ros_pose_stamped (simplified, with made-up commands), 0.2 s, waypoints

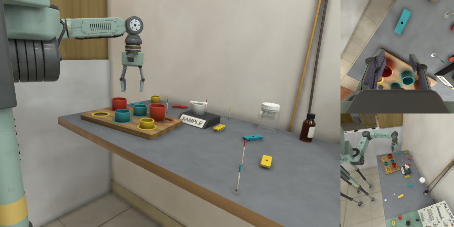R 698 128 97, -1 0 -100, 58 -81 0, 61. Base. Camera -43 -545 273, 81 52 -27, 55 -83 6
pose: {position: {x: 0.6982, y: 0.1276, z: 0.0975}, orientation: {x: 0.952, y: 0.305, z: -0.004, w: 0.001}}
gripper: {position: 0.0614}
base: {forward: 0.0000, left: 0.0000, turn_left: 0.000}

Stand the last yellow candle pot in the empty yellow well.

pose: {position: {x: 0.7533, y: 0.1298, z: 0.0971}, orientation: {x: 0.939, y: 0.343, z: 0.000, w: -0.002}}
base: {forward: -0.0001, left: 0.0001, turn_left: 0.000}
